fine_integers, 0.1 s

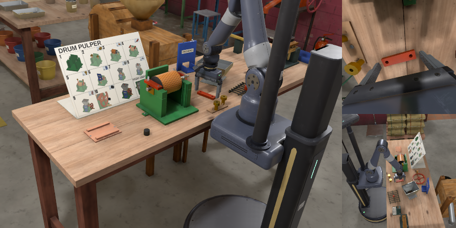R 377 -54 25, 0 0 -100, 99 16 0, 110. Base. Camera -574 1117 775, 61 -60 -51, -68 -74 6
37722,-5390,2460,-20308,-23937,42,10960,0,0,0

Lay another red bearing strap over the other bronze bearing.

37748,-5369,1671,-20313,-23943,38,10960,-3,8,2
